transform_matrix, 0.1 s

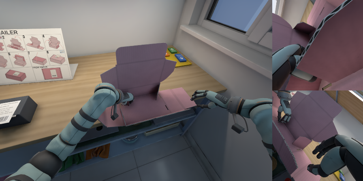R 466 -325 901, 42 28 -86, 71 49 50, 25, tips 11 21 104, 19 59 107, 4 58 106. L 556 -16 815, 30 8 -95, -42 91 -5, 0, tips 16 -35 102, 18 -45 103, 4 -42 101. Base. Head -7 33. Camera 193 -10 1285, 69 -10 -72, -12 -99 3
right matrix: -0.569 0.709 0.417 0.466 0.822 0.494 0.283 -0.325 -0.006 0.504 -0.864 0.901; gripper: 0.025; thumb: 0.011 0.021 0.104; index: 0.019 0.059 0.107; middle: 0.004 0.058 0.106
left matrix: -0.856 -0.418 0.303 0.556 -0.413 0.907 0.085 -0.016 -0.311 -0.053 -0.949 0.815; gripper: 0.000; thumb: 0.016 -0.035 0.102; index: 0.018 -0.045 0.103; middle: 0.004 -0.042 0.101
base: 0.000 0.000 0.000
head: -0.122 0.577

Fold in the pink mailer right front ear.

right matrix: -0.572 0.710 0.411 0.468 0.820 0.496 0.285 -0.326 -0.001 0.500 -0.866 0.899; gripper: 0.026; thumb: 0.012 0.020 0.104; index: 0.019 0.059 0.106
left matrix: -0.861 -0.414 0.296 0.557 -0.405 0.910 0.093 -0.018 -0.308 -0.040 -0.951 0.802; thumb: 0.017 -0.061 0.086; index: 0.016 -0.029 0.095; middle: 0.004 -0.041 0.099
